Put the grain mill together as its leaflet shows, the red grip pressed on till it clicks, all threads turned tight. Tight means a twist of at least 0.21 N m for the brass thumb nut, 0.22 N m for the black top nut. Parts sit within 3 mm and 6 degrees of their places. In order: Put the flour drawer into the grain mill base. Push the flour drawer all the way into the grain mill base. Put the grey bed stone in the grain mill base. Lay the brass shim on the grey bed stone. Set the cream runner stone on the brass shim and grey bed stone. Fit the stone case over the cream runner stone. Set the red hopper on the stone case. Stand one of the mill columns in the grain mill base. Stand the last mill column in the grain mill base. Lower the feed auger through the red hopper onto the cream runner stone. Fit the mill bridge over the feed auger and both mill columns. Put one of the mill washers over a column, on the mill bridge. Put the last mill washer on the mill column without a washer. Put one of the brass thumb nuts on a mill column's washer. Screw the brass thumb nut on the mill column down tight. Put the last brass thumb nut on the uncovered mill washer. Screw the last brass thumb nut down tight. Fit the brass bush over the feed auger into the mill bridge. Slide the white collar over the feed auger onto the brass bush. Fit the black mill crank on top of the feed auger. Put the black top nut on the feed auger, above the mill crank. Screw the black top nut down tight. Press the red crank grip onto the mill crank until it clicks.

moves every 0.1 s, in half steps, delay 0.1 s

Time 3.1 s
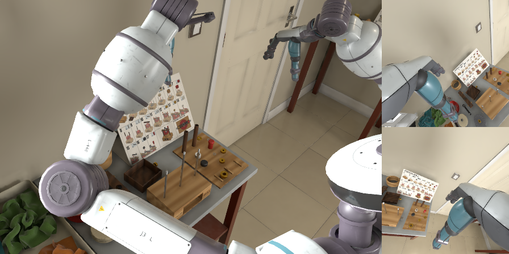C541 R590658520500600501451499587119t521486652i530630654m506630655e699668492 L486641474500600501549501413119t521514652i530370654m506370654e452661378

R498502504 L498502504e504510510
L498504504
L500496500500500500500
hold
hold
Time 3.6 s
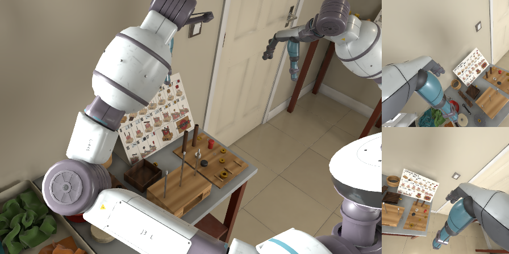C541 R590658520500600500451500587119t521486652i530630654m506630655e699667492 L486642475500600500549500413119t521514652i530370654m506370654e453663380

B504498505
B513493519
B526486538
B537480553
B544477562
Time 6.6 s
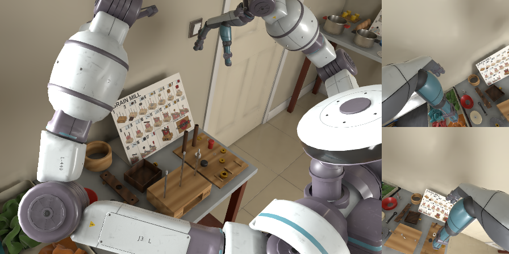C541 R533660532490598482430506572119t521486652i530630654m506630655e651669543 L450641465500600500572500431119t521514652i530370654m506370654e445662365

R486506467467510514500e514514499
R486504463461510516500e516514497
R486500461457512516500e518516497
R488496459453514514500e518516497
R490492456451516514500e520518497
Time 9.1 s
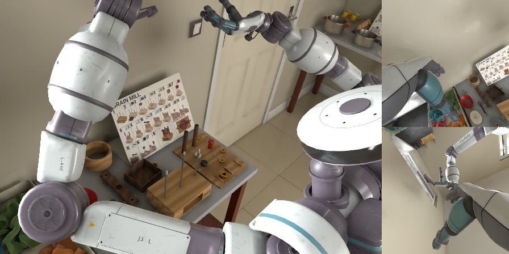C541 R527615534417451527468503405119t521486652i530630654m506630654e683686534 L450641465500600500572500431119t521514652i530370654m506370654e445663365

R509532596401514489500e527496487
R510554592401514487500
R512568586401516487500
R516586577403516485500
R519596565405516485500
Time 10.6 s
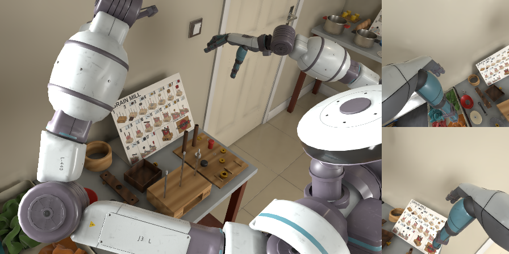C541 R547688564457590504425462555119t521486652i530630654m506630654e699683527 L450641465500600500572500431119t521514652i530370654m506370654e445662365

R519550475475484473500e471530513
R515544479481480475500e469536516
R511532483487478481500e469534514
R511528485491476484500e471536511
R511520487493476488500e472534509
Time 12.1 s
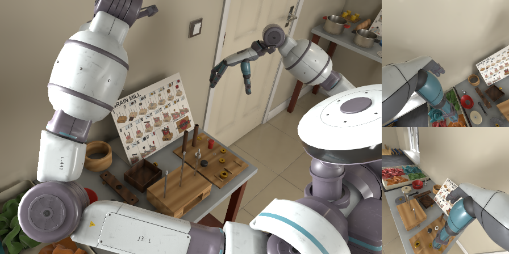C541 R559706552494595470402500519119t521486652i530630654m506630654e685703531 L450641465500600500572500431119t521514652i530370654m506370654e446662365

hold
hold
R500502498500498500500 L500504500
R490512496500488500500t500501500i500499500 L504528498502504498500e494504466
R476524493502478500500t500509503i500494502m500497501 L508556494504508496500e491506434
R463534488504468500500t500501500i500499500m500499500 L508582490504512494500e490520422
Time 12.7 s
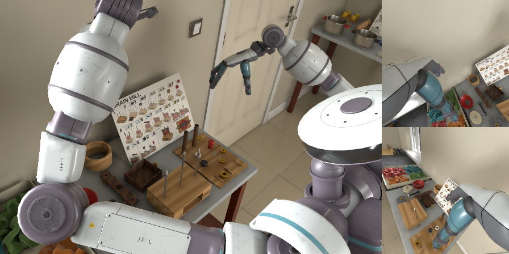C541 R558707552495595470401500516119t521487652i530629654m506630654e683704531 L450643465500600500572500430119t521514652i530370654m506370654e445663362

R459538486504462500500t500499500m500498500 L510596490506516494500e490548426
R457544486504460498500 L512606489508518492500e493568436
R459544486504462500500t500499500 L514610491508516492500e497574440
R459540486504462500500 L516606489506516492500e501568440
R461542486504462500500i500505499 L517604489506516492500e503564440
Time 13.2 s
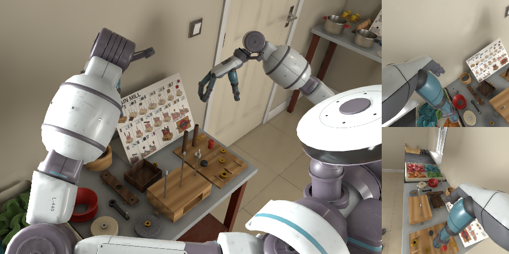C541 R548717548504596473401500483117t521488652i530623656m506628655e667713534 L453668462506600505562500421119t521514652i530370654m506370654e444675345

R459544484504460502500 L515606487506516490500e507562442
R459540486506460502500 L512608489506516490500e509558441
R459540486506462502500 L512606489506516492500
R461544486504462502500 L514610489504516492500
R461540486504462502500 L514604491504516492500
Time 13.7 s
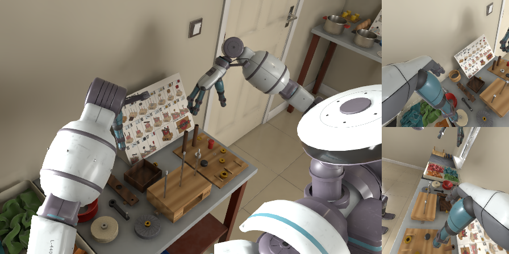C541 R538729544511597480414500450119t521488653i530628654m506628655e649719536 L458696460514599507549500413119t521514652i530370654m506370654e446690330

R461542486504462502500 L514604491504516492500
R461542486504462502500 L514606489506516490500e518538453
R461542486502460502500 L514606489506516490500e518534455
R461542484502460502500e440500497 L514606489504516490500
R461542484504462504500e450484502 L514606491504516492500
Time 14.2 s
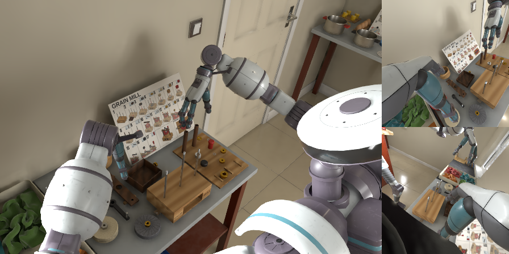C541 R528739541514598488437500423119t521488653i530628654m506628655e632723535 L462723457522597508536500407119t521514652i530370654m506370654e450701318

R461540488504462504500e452476504 L512600491504514492500
R463542486502462504500e452474504 L512590491502514492500
R461542484502462504500e448478502 L510566494502510494500e512532491
R461540488502462504500e448474502 L506536498e510528496
R461542486500462504500e446478499 L502516500500502500500
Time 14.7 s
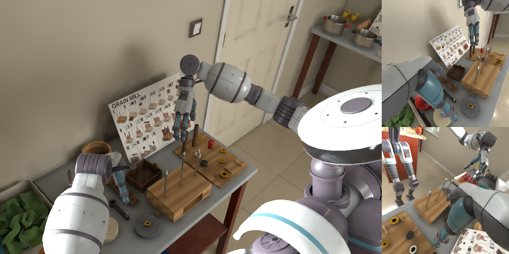C541 R518751537514599495468500405119t521488653i530628654m506628655e619718535 L466747455530595507523500403119t521514652i530370654m506370654e454710313

R463540486500462506500e446474499 L500502500
R463540486502460506500e441484491 L500500500500500500500
R463540486502460504500e439484489
R463542486500462504500e439482489
R461542486500462504500e439476489
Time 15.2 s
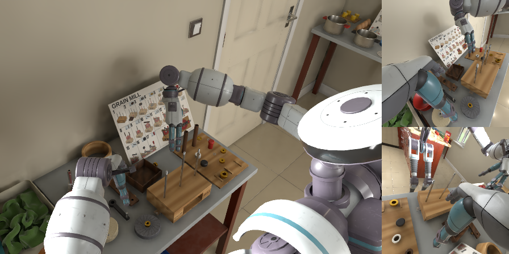C541 R508762533511599500504500400119t521488653i530628654m506628655e603713533 L466749455530595507523500403119t521514652i530370654m506370654e455712313

R461540488500462506500e439476485
R463542488500462504500e437488477
R463540488500462504500e437494475 L500498500
R463542486500460504500e437488475
R461540486498462504500e437488471
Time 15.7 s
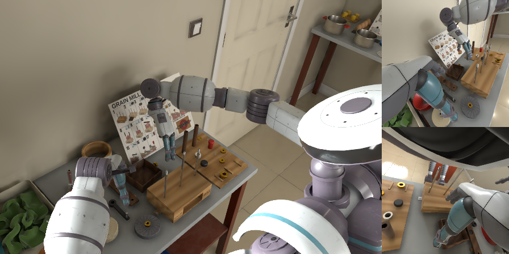C541 R498773530506600502538499407119t521488653i530628654m506628655e586709528 L466749455530595507523500403119t521514652i530370654m506370654e455712313

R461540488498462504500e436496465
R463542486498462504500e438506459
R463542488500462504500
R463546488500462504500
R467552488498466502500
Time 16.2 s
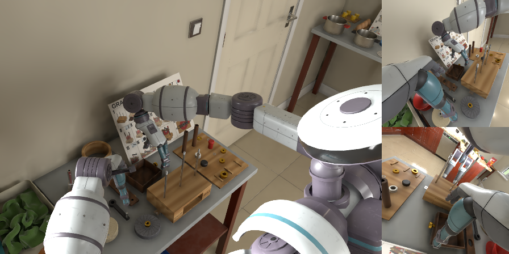C541 R488784526502600501568499426119t521488653i530628654m506628655e570708518 L466749455530595507523500403119t521514652i530370654m506370654e455712313

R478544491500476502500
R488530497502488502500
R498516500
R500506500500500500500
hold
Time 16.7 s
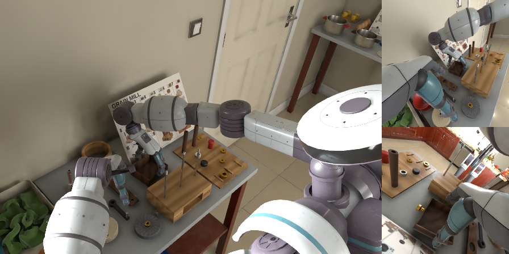C541 R483794524500600500580500440119t521488653i530628654m506628655e561711510 L466749455530595507523500403119t521514652i530370654m506370654e455712313

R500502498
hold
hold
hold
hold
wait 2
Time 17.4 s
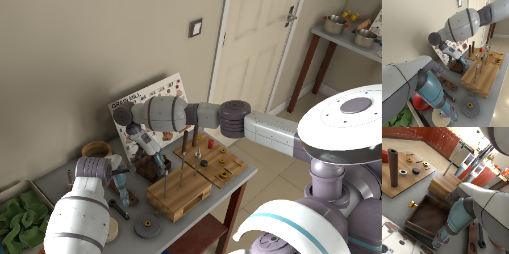C541 R483794524500600500580500440119t521488653i530628654m506628655e561712509 L466749455530595507523500403119t521514652i530370654m506370654e455712313

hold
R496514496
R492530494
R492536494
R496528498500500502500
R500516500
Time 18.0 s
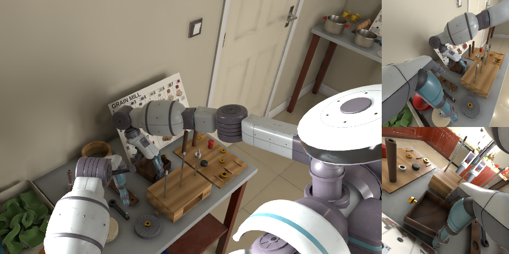C541 R482799524500600500580500440119t521488653i530628654m506628655e558714506 L466749455530595507523500403119t521514652i530370654m506370654e455712313

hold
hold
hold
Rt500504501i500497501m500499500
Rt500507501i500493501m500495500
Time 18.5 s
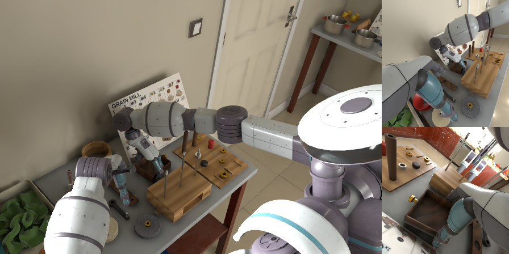C541 R482801524499600500580500440119t521488653i530628654m506628655e558715505 L466749455530595507523500403119t521514652i530370654m506370654e455712313

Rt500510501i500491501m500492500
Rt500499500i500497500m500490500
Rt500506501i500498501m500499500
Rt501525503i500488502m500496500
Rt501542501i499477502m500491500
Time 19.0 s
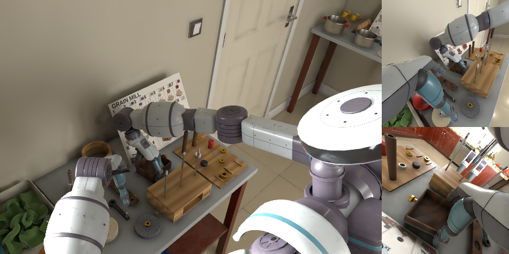C541 R482801524499600500580500440108t521493654i530622655m506622655e558715506 L466749455530595507523500403119t521514652i530370654m506370654e455712313

Rt501544500i499471502m500486500
Ri499470502m500484500
Rt502542499
R500496500
R500486500
R500470500
R502450502e513472525
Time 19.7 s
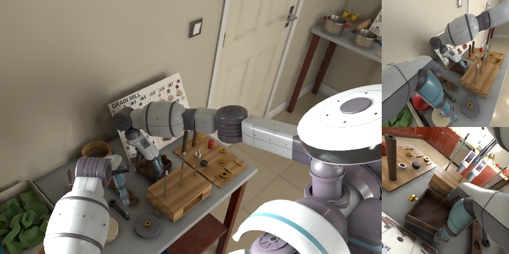C541 R482800524499600500580500440104t521498654i530622655m506622654e558715506 L466749455530595507523500403119t521514652i530370654m506370654e455712313

R506432504500502500500e522466535
R523418513500512500500e544466550
R541414524500524498500e565458565
R558410533500532498500e582448574
R566412535498536500500e590442574
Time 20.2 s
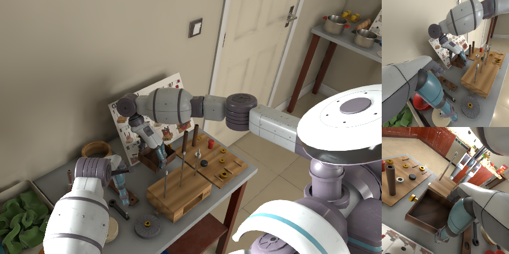C541 R486782526500600501575501433104t521498654i530622655m506622654e568706518 L466749455530595507523500403119t521514652i530370654m506370654e455712313

R568412535498538500500e595440565
R568418535498540498500e595450556
R566442531498540498500e592474544
R564468531498542498500e592492536
R562486531498540498500e589498528
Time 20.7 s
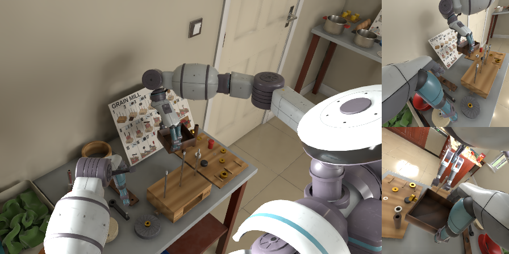C541 R503762535501600502548501412104t521498654i530622655m506622654e592693534 L466749455530595507523500403119t521514652i530370654m506370654e455712313

R563498529498540498500e589502526
R559500525498540500500e589502522
R557500523500540500500
R555500521500540500500
R555502519498540498500
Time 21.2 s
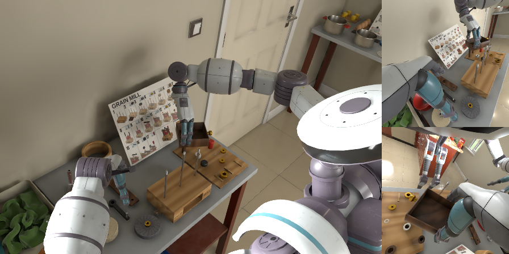C541 R519760542502600501513501401104t521498654i530622655m506622654e616693541 L466749455530595507523500403119t521514652i530370654m506370654e455712313

R555504517498540498500
R551504518500540500500
R551506516500540500500t501541499
R549506512498538500500
R547506510498538500500
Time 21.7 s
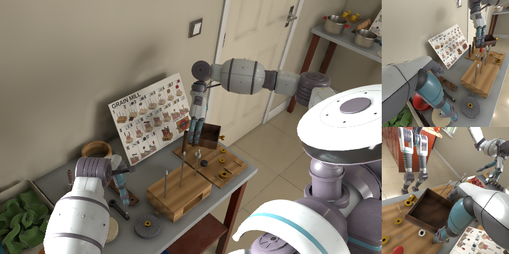C541 R533761547503600500476501403104t521497654i530622655m506622654e638694543 L466749455530595507523500403119t521514652i530370654m506370654e455712313

R544508508498540500500
R542506508500540500500
R542506506500540500500
R540506502498538500500
R538506502498538500500
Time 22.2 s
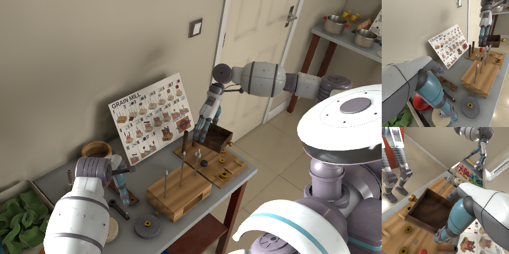C541 R544763549503600499443501418104t521497654i530621655m506622654e659694541 L466749455530595507523500403119t521514652i530370654m506370654e455712313

R536508500498540500500
R536508498500540500500e565480483
R534506494500538500500e563480481
R532504494498538500500
R530506491498540500500
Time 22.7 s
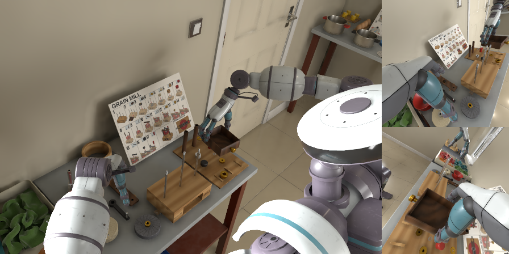C541 R554765549503600497417501444104t521497654i530621655m506622654e677691536 L466749455530595507523500403119t521514652i530370654m506370654e455712313

R528506491500540500500
R527506489500540500500
R525506487498536500500
R516504491498522502500
hold
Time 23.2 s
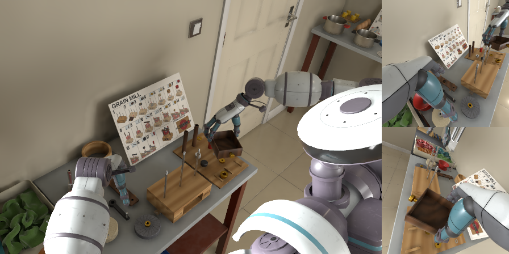C541 R561767547502600495403501477104t521497654i530621655m506622654e691688531 L466749455530595507523500403119t521514652i530370654m506370654e455712313

hold
hold
hold
R508502492500516498500
R517504485500534498500
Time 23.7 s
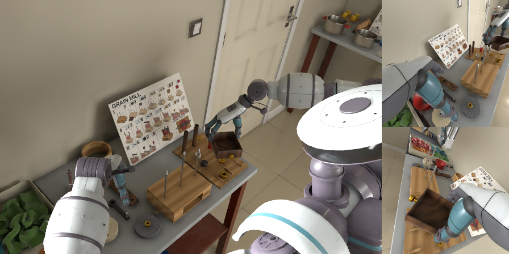C541 R562767546501600494402500480104t521497654i530621655m506622654e692688530 L466749455530595507523500403119t521514652i530370654m506370654e455712313

R521506479500540500500
R521504479500540502500
R517506477498540502500
R515508475498540500500
R513508473498540500500
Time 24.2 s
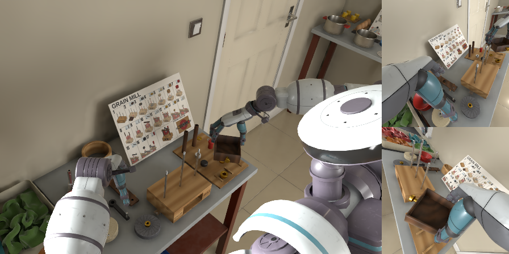C541 R566769542499600494401500514104t521497654i530621655m506622654e701685525 L466749455530595507523500403119t521514652i530370654m506370654e455712313

R511506471500540500500
R510508467500538500500
R510508467498538500500
R506506466498540500500
R504506464500540500500
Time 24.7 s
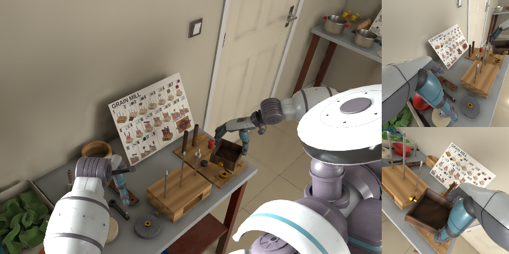C541 R569771534497600493412501548104t521497654i530621655m506622654e705685522 L466749455530595507523500403119t521514652i530370654m506370654e455712313

R502506462500540502500
R500506462500540502500
R498506460500540500500e473512519
R498508456498540500500e463518522
R494506454498540500500
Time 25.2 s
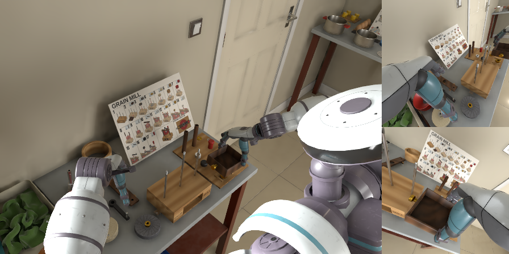C541 R570773524494600494435500576104t521497654i529621655m506622654e702687524 L466749455530595507523500403119t521514652i530370654m506370654e455712313

R494508452498540500500
R494508450500538500500
R492508448500538500500
R489508444500540498500
R485510445498540498500
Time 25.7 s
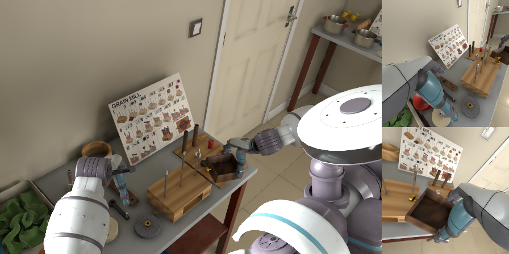C541 R569774512490599497467500594104t521497654i529621655m506622654e689697530 L466749455530595507523500403119t521514652i530370654m506370654e455712313

R484512455498532498500e413550520
R489508475500518498500
hold
hold
hold
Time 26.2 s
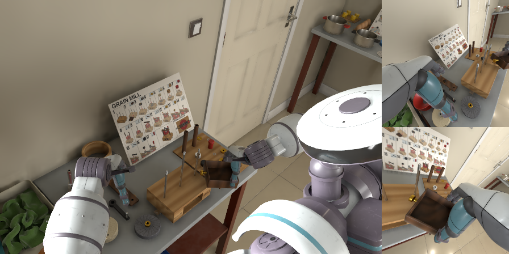C541 R566776503490599499490500599104t521497654i529621655m506622654e673707534 L465749455530595507523500403119t521514652i530370654m506370654e455712313

hold
R501498512500494498500
R501494528500490498500
R506490546500484500500
R507488558500478500500
